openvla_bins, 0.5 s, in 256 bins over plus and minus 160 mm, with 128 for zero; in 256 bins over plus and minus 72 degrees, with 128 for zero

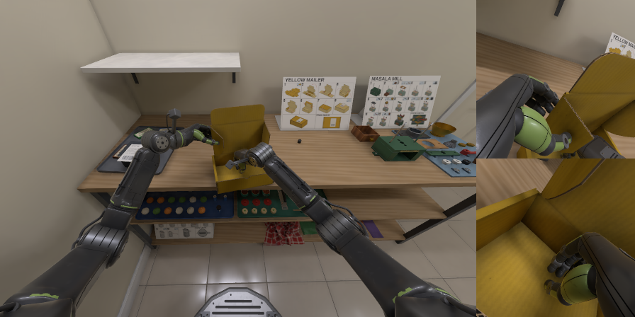R 8 48 715, -5 66 75, -41 -70 59, 11, tips 15 35 124, 21 60 125, 4 61 126, -12 61 122, -28 63 109. L -90 -82 633, 86 25 44, 17 67 -72, 39, tips 15 -18 125, 21 -72 126, 4 -71 126, -12 -72 121, -28 -74 109. Base. Head 0 43. Camera 542, 0 -73 -68

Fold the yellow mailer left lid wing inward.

128 128 128 128 128 128 71 128 127 127 128 128 128 128 128 128 128 128 128 128 128 128 135 128 128 129 134 133 72 128 123 127 128 133 127 128 132 127 128 134 128 128 133 128 128 128 128 128 128
